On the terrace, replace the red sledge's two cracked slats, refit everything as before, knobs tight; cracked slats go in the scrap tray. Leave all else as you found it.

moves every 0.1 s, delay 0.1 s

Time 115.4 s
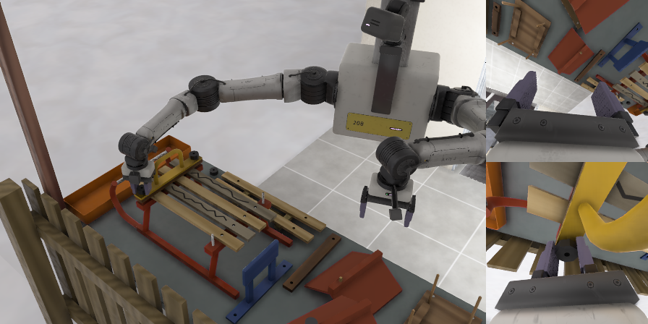C538 R412775565500600500600500492032e465720627 L583717469500600500406500533094e658683498

R499500499500443500500
R500500499500443500500
R500500499500444500500e500496500
R500500499500444500500
R500500500500444500500
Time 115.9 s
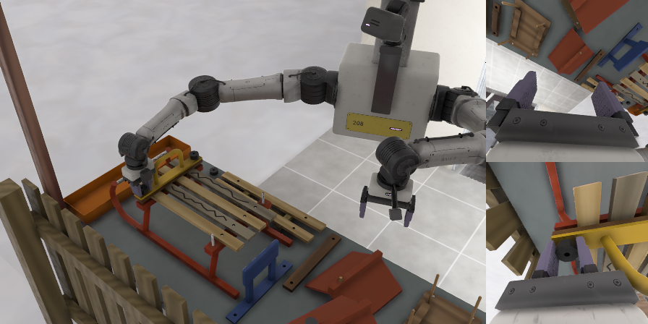C538 R412775565500600500558500581032e465719627 L582717469500600500406500533094e658683498

R500500500500443500500
R500500500500443500500
R500500500500444500500
R500500500500448500500
R500500500500466500500
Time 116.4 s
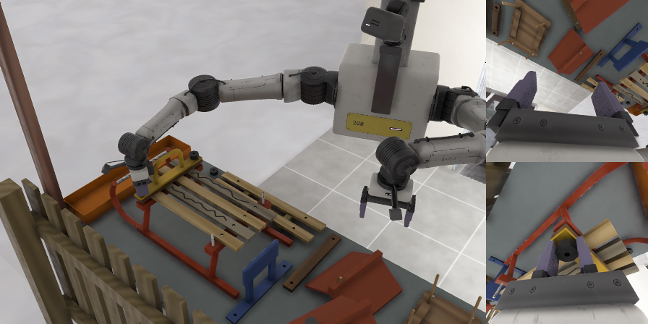C538 R412775565500600500461500592032e465719627 L583717469500600500406500533094e658683498

hold
hold
R500500500500500500500
R500500500500500500512
hold
hold
